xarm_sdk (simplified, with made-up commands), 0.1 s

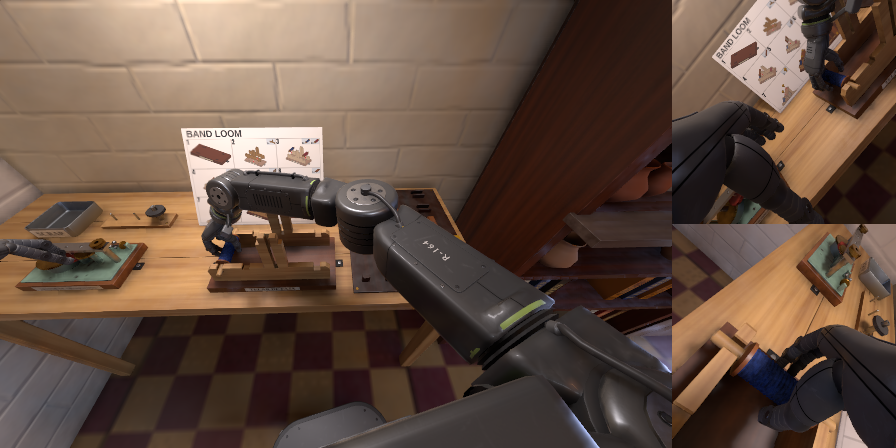R 552 166 66, -4 -17 -98, 24 96 -18, 42, tips 12 14 105, 20 68 106, 3 69 105, -9 34 55, -18 33 50. L 402 381 237, 0 0 -100, -91 42 0, 81, tips 13 10 103, 18 -89 104, 3 -90 105, -11 -90 102, -24 -88 86. Base. Head -14 46. Camera 132 -17 540, 67 -17 -72, -25 -97 0
right.set_servo_cartesian([551.6, 166.3, 66.3, -169.9, 0.2, 166.1])
right.set_gripper_position(439)
right.move_thumb(12.3, 14.4, 105.3)
right.move_index(19.7, 68.3, 105.7)
right.move_middle(3.3, 69.0, 105.4)
right.move_ring(-8.7, 34.0, 55.1)
right.move_little(-18.2, 32.7, 49.5)
left.set_servo_cartesian([401.6, 380.8, 236.6, 179.8, -0.1, -114.8])
left.set_gripper_position(850)
left.move_thumb(12.6, 10.4, 103.3)
left.move_index(17.7, -89.1, 104.2)
left.move_middle(3.3, -89.5, 105.2)
left.move_ring(-10.5, -90.1, 102.1)
left.move_little(-23.7, -87.9, 85.7)
base.move(0.0, 0.0, 0.0)
head.move(-14.3, 45.8)

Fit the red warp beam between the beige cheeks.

right.set_servo_cartesian([551.7, 166.3, 66.3, -169.9, 0.2, 166.2])
right.set_gripper_position(449)
right.move_thumb(13.0, 12.3, 104.4)
right.move_index(19.7, 66.5, 105.2)
right.move_middle(4.8, 67.2, 105.4)
right.move_ring(-8.7, 33.9, 55.1)
right.move_little(-18.0, 32.7, 49.5)
left.set_servo_cartesian([401.6, 380.7, 236.7, 179.8, -0.1, -114.8])
base.move(0.0, -0.1, 0.0)
